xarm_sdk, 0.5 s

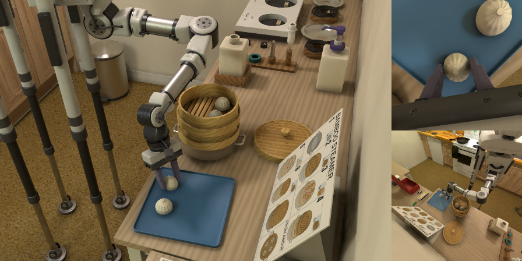R 458 -467 28, 17 -23 -96, -80 -60 0, 44. Base. Camera 537 -1369 972, 0 77 -64, 100 -3 -3
arm.set_servo_cartesian([457.5, -467.0, 28.0, 179.9, -16.8, -52.8])
arm.set_gripper_position(341)
base.move(0.0, 0.0, 0.0)

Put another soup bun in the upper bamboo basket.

arm.set_servo_cartesian([459.8, -462.8, 107.9, 179.8, -16.9, -53.3])
arm.set_gripper_position(331)
base.move(-0.1, -0.1, 0.0)
